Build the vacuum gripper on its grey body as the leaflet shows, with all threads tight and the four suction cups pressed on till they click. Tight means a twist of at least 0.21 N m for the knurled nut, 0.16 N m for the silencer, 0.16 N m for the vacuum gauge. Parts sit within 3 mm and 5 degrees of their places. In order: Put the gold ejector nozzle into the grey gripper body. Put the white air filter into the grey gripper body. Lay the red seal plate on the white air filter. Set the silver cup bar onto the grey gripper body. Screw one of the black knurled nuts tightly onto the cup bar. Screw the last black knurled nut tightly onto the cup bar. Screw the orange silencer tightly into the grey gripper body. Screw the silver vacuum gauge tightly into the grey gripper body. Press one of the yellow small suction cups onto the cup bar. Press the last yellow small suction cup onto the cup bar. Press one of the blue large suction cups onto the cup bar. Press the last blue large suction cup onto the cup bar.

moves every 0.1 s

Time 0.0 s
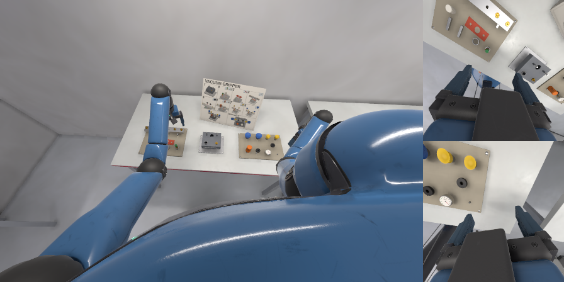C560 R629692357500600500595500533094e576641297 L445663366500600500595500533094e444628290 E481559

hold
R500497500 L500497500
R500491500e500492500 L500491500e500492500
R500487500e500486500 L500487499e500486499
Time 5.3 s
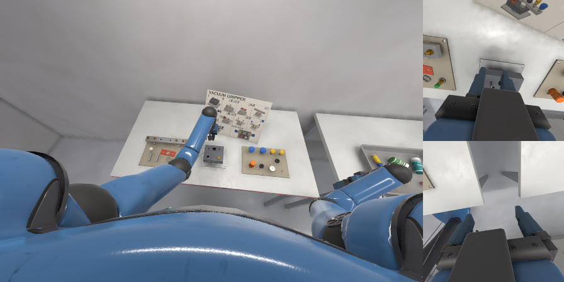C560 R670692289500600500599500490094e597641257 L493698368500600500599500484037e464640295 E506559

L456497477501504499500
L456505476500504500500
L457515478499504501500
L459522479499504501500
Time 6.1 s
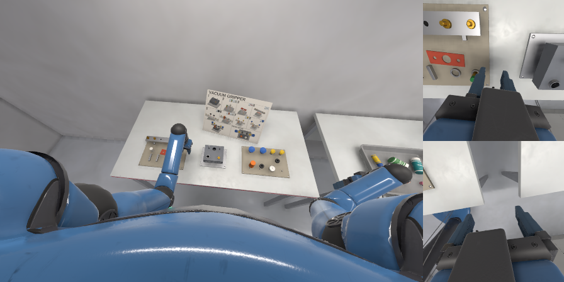C560 R670692289500600500599500490094e597641257 L457708349500600500596500473037e448653270 E506559

L461500480500503500500
L469500484500503500500
L480500490
L489500495
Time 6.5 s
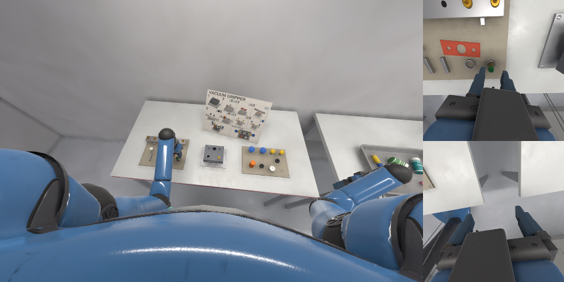C560 R670692289500600500599500490094e597641257 L443708343501600500595499469037e445654263 E506559

L495500498
L498500499
hold
hold
hold
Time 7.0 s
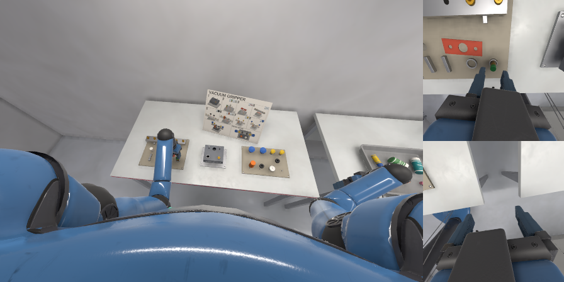C560 R670692289500600500599500490094e597641257 L442708342500600500595500469037e445654262 E506559

L499509499500501500500
L498517498
L498517498
L499512500
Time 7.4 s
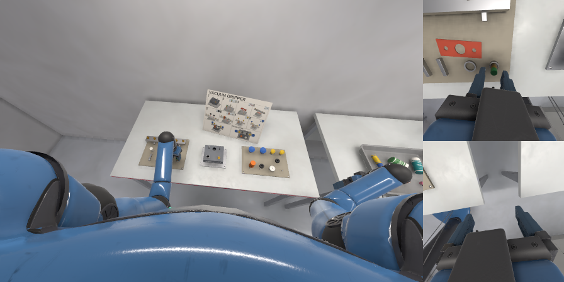C560 R670692289500600500599500490094e597641257 L441714341500600500595500468037e445655261 E506559

L500507500
hold
L500501500
hold
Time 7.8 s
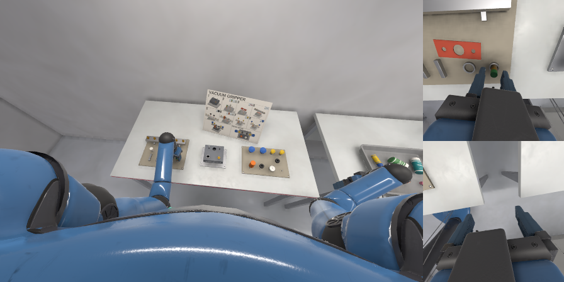C560 R670692289500600500599500490094e597641257 L441716342500600500595500468037e445655262 E506559

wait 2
L500499499500500500464
hold
L500500500
hold
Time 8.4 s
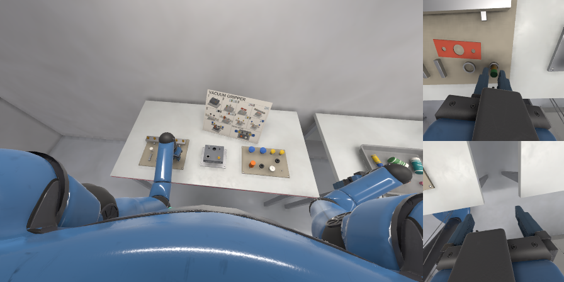C560 R670692289500600500599500490094e597641257 L441715342500600500595500468017e445655262 E506559

hold
hold
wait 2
L500490500
L500479500
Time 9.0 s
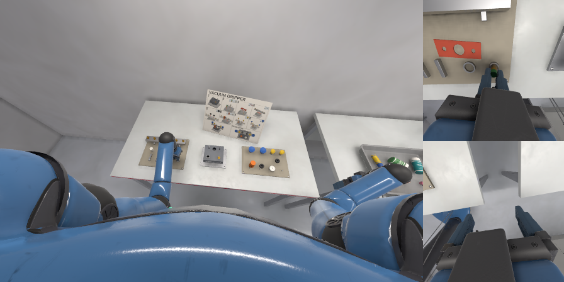C560 R670692289500600500599500490094e597641257 L441714342500600500595500468015e445655261 E506559

L502468499
L507462499500501500500
L523468499500503500500
L539478499499505500500
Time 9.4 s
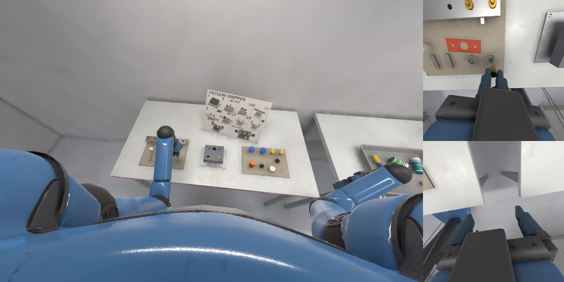C560 R670692289500600500599500490094e597641257 L446700341500600501594500466015e445654262 E506559

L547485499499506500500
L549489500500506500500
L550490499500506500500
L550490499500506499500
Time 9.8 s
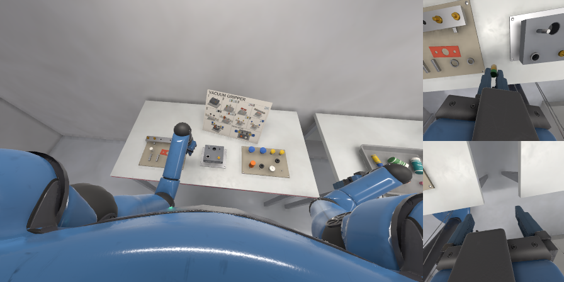C560 R670692289500600500599500490094e597641257 L467694341499600500591501458015e449654265 E506559

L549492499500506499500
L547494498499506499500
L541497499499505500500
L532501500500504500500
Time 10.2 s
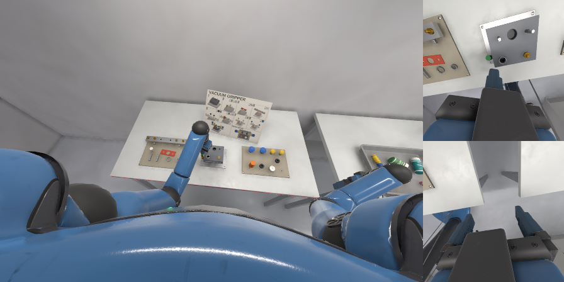C560 R670692289500600500599500490094e597641257 L487691340499600500587501450000e455652270 E506559

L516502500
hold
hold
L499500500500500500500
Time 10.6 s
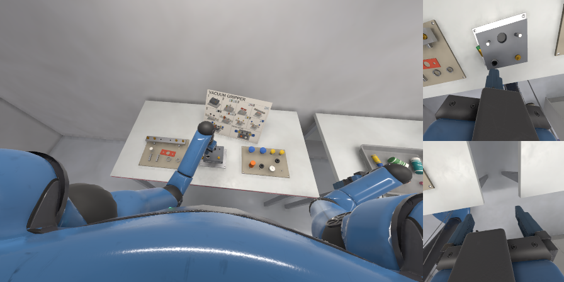C560 R670692289500600500599500490094e597641257 L491692340499600500586501449000e456652271 E506559

L500500500500500500540
L499500501500503500540
L496500502500507501540
L493501503499511502540
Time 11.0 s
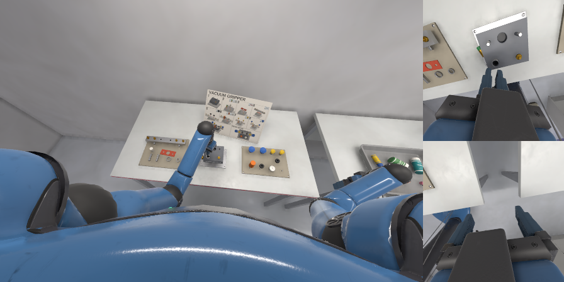C560 R670692289500600500599500490094e597641257 L491692341499600500583501444019e456652271 E506559

L490502505499515503540
L488503506498518503500
L488503505498518502500
L488502505498518502500
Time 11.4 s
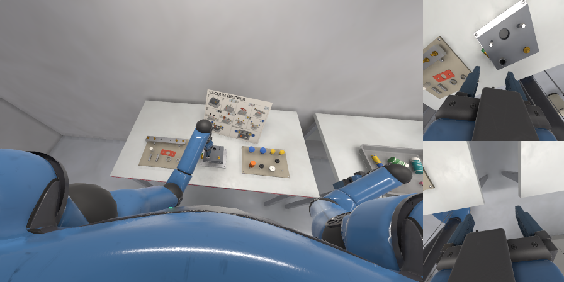C560 R670692289500600500599500490094e597641257 L486693343495600498566502425059e456651273 E506559

L489502506498518503500
L489502506498518503500
L489502506498517502500
L489502506498517502500
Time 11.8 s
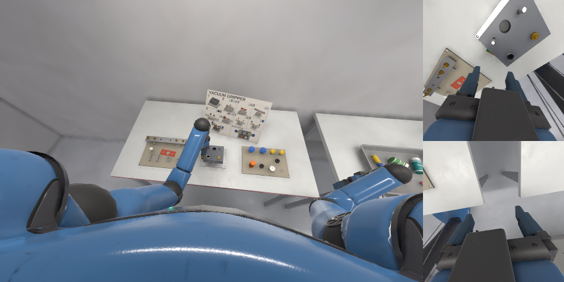C560 R670692289500600500599500490094e597641257 L481694346491600497544501410059e456651275 E506559

L488504505497518503500
L489513505497517503500
L491523505497516503500
L493528504497515504500
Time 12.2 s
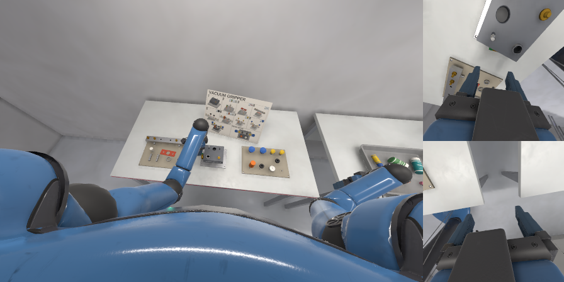C560 R670692289500600500599500490094e597641257 L476700348485599495519498402059e456650277 E506559

L494528504497512504500
L496521503498508502500
L498513501499505501500
L499506500
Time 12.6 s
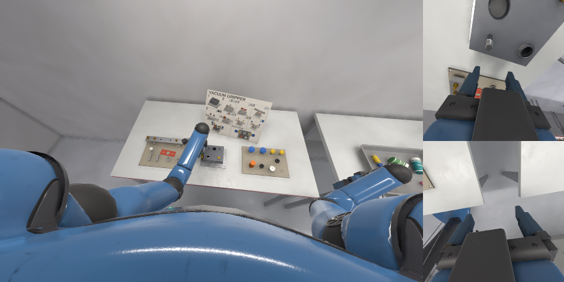C560 R670692289500600500599500490094e597641257 L475710349481598494505495400059e457650278 E506559

L499502500500501500500
hold
L500500500
hold
hold
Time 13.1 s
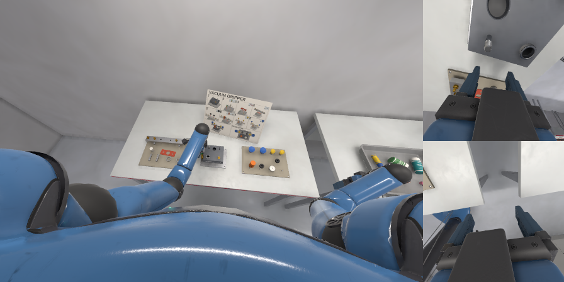C560 R670692289500600500599500490094e597641257 L474710349481598494504495400059e457650279 E506559

L501506499
L503514497
L505519497
L505521497
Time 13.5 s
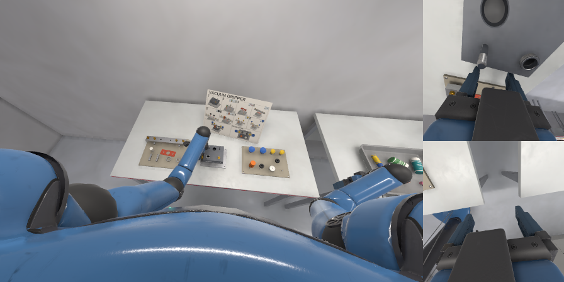C560 R670692289500600500599500490094e597641257 L476717349480598494505495400059e457650279 E506559

L504519498
L503515499
L503510500
L502506501
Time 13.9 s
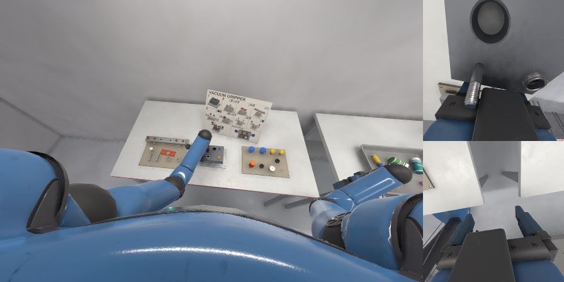C560 R670692289500600500599500490094e597641257 L477723348480598494505495400059e458649279 E506559

L501503500
L500502500
hold
hold
hold
